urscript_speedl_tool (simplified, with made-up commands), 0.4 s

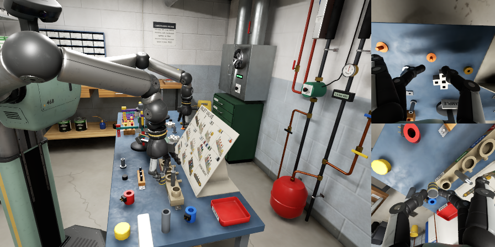R -64 424 631, 8 100 3, 43 -7 90, 19, tips 0 -20 144, 23 89 140, 0 17 146, -23 89 140. L 18 488 1268, -1 100 -1, 21 0 -98, 33, tips 0 27 145, 23 -100 131, 0 -24 146, -23 -100 131. Base. Camera 564, 2 35 94, 100 -5 0

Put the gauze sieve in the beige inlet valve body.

right: speedl(in_tool([-0.062, 0.098, 0.071, -0.09, -0.10, 0.21]), a=5)
right: rq_move(248)
right: set_thumb([0.000, -0.003, 0.001])
right: set_index([0.000, 0.000, 0.000])
right: set_middle([0.000, 0.003, 0.001])
right: set_ring([0.000, 0.000, 0.000])
left: speedl(in_tool([0.000, 0.000, 0.000, 0.00, 0.00, 0.00]), a=5)
left: rq_move(188)
left: set_thumb([0.000, 0.000, 0.000])
left: set_index([0.000, 0.000, 0.000])
left: set_middle([0.000, 0.000, 0.000])
left: set_ring([0.000, 0.000, 0.000])
set_base([0.000, 0.000, 0.000])
